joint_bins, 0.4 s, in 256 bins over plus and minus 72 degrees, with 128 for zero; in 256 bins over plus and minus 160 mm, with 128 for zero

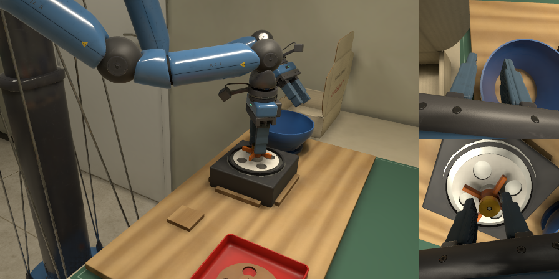R joints -42 43 54 0 -98 -2, 520 186 125, 0 0 -100, -69 72 0, 36. L joints 48 8 102 39 -81 127, 508 486 149, 73 -11 -67, -15 -99 0, 35. Torso joints 767. Base. Camera 882 -565 557, -50 74 -46, 82 57 2

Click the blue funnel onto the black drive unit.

128 128 128 128 128 43 97 128 128 128 128 128 128 94 128 128 128 128
